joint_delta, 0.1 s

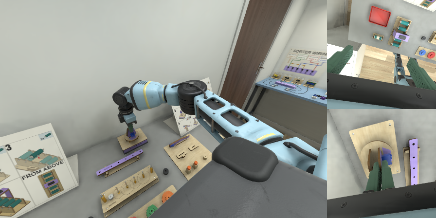R joints 104 22 -103 61 97 -79 -49, 600 -187 115, 0 0 -100, -100 5 0, 4. L joints 5 128 24 102 130 -93 24, 373 400 418, 0 0 -100, 0 -100 0, 110. Torso joints 493. Base. Head -37 35. Camera 116 -53 579, 66 -49 -57, -60 -80 0

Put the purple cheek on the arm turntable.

R495499500498497504500496 B500500500
